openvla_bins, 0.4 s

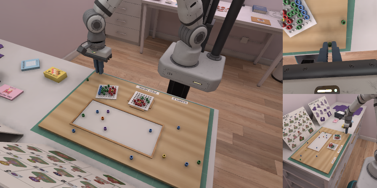R -192 -108 777, -8 72 69, -93 -31 21, 9. Camera 528, 8 -72 -69

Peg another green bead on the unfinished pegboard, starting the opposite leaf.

143 132 118 128 128 128 16
